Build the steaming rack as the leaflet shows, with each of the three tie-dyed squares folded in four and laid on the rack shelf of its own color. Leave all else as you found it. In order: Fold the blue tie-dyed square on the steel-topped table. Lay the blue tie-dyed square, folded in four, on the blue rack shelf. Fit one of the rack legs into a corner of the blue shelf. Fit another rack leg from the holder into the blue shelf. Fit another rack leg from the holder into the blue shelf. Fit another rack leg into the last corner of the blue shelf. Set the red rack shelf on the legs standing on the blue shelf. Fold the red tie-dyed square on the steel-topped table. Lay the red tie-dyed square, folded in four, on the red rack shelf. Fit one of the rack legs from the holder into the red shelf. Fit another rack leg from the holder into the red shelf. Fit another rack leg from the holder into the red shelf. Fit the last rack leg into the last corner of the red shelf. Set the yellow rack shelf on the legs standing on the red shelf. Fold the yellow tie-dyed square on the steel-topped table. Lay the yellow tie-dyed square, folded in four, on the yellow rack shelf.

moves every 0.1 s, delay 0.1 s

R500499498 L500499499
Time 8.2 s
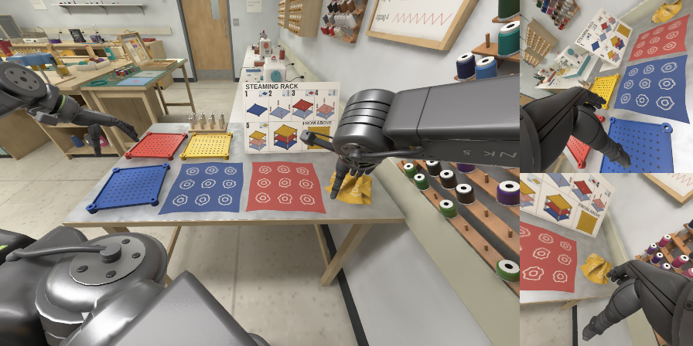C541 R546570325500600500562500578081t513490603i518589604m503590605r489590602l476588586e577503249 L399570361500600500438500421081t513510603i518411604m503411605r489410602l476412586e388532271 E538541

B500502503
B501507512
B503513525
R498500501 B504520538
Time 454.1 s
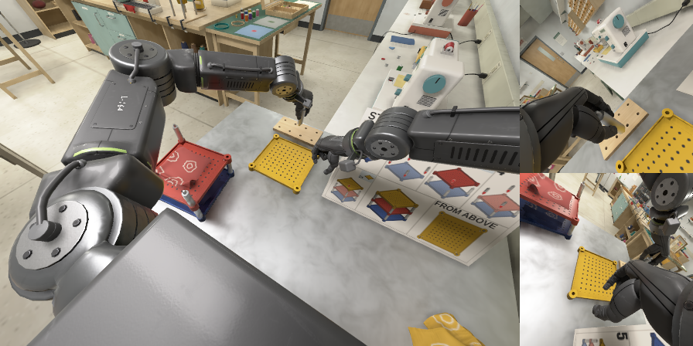C554 R542597328500600497450503586018t513518604i513561605m505537562r492534555l481534549e598520258 L531595380507600507431510429011t513472605i520447605m505449605r491464547l481465543e440542338 E532554

L450493472499508500500
L451494473499509500500e449501479
L451495473499509501500
L451496473499509501500
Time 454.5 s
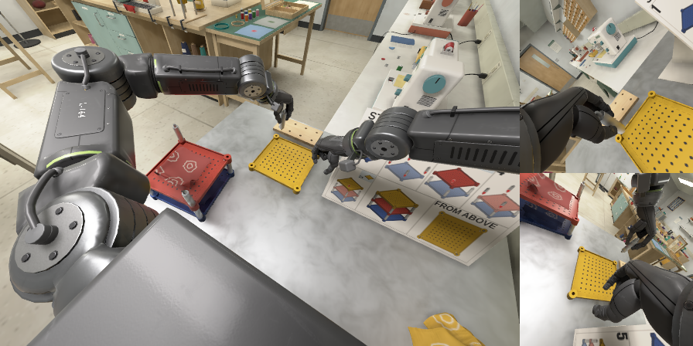C554 R542597328500600497450503586018t513518604i513561605m505537562r492534555l481534549e598520258 L516594372507600506425510435011t513472605i520447605m505449605r491464547l481465543e425543333 E532554

L451497473499509501500
L451497473499509500500
L451498473499509500500
L451498472499509500500
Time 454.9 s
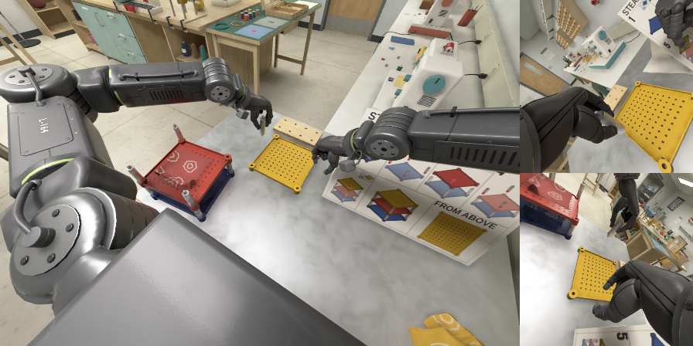C554 R542598328500600497450503586018t513518604i513561605m505537562r492534555l481534549e598520258 L497592363508600505418509444011t513472605i520447605m505449605r491464547l481465543e405547320 E532554

L449500471500508501500
L445503470500507501500
L449507472499505501500
L460511478499504500500e477515458
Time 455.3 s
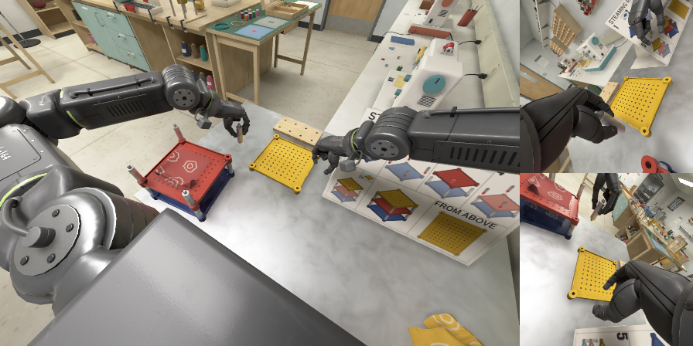C554 R542598328500600497450503586018t513518604i513561605m505537562r492534555l481534549e598520258 L481593354508600505414510450011t513472605i520447605m505449605r491464547l481465543e394551307 E532554

L475514486499503500500
L488517493
L496515496
hold
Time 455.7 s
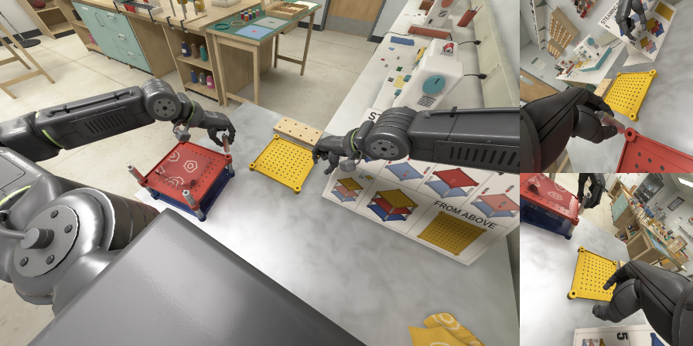C554 R542598328500600497450503586018t513518604i513561605m505537562r492534555l481534549e598521258 L473598350508600504412509453011t513472605i520447605m505449605r491464547l481465543e388555296 E532554

hold
hold
hold
hold
hold
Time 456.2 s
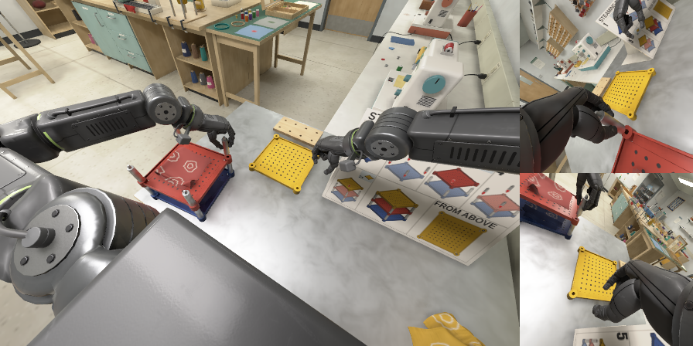C554 R542598328500600497450503586018t513518604i513561605m505537562r492534555l481534549e598520258 L473599350508600504412509453011t513472605i520447605m505449605r491464547l481465543e388555295 E532554

hold
L501499499
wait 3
L501500499
L501502498
L500504498
L500505498
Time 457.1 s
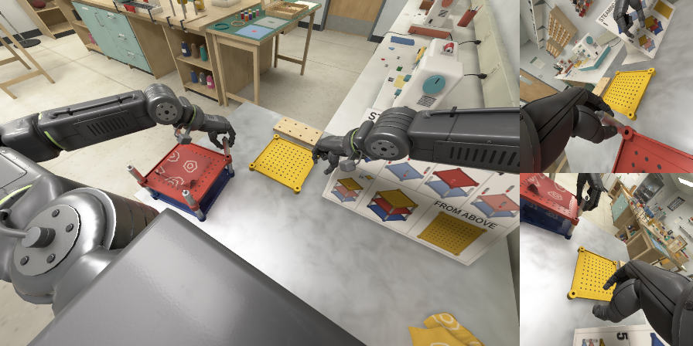C554 R542598328500600497450503586018t513518604i513561605m505537562r492534555l481534549e598520258 L473600350508600504412509453011t513472605i520447605m505449605r491464547l481465543e388554296 E532554

L500506498
L500506498
L500506498
L500505499
